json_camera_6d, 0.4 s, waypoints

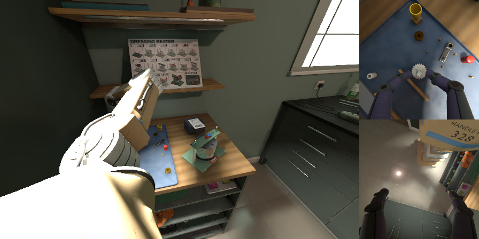R 308 200 -57, 0 86 52, -49 -45 75, 126, tips 0 -74 146, 0 74 147. L -222 105 791, 17 65 74, 87 25 -42, 28, tips 0 22 147, 0 -22 147. Base. Head 61 31. Camera 568, 0 -85 -52
{"right": {"position": [0.308, 0.200, -0.057], "rotation": [-0.873, 0.252, -0.418, -0.488, -0.452, 0.747], "gripper": 0.126, "thumb": [0.000, -0.074, 0.146], "index": [0.000, 0.074, 0.147]}, "left": {"position": [-0.222, 0.105, 0.791], "rotation": [0.460, -0.718, 0.523, 0.871, 0.250, -0.422], "gripper": 0.028, "thumb": [0.000, 0.022, 0.147], "index": [0.000, -0.022, 0.147]}, "base": [0.000, 0.000, 0.000], "head": [1.060, 0.543]}

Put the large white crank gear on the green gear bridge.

{"right": {"position": [0.308, 0.200, -0.057], "rotation": [-0.873, 0.253, -0.418, -0.488, -0.453, 0.746], "gripper": 0.126, "thumb": [0.000, -0.074, 0.146], "index": [0.000, 0.074, 0.147]}, "left": {"position": [-0.221, 0.125, 0.803], "rotation": [0.460, -0.718, 0.523, 0.871, 0.251, -0.422], "gripper": 0.028, "thumb": [0.000, 0.022, 0.147], "index": [0.000, -0.023, 0.146]}, "base": [0.000, 0.000, 0.000], "head": [1.060, 0.540]}
